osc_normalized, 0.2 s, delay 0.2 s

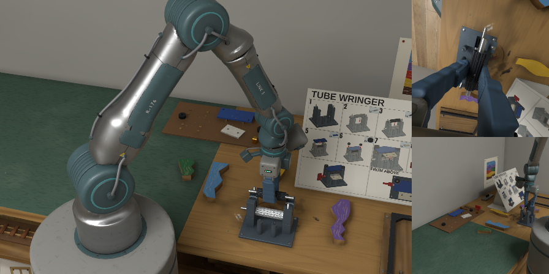R 417 -243 123, 1 -1 -100, 97 25 1, 24. Base. Camera -662 -732 1238, 66 43 -62, 52 -85 -3

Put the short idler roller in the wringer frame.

[0.002, -0.002, -0.039, -0.014, -0.007, -0.001, 0.69, 0.000, 0.000, 0.000]
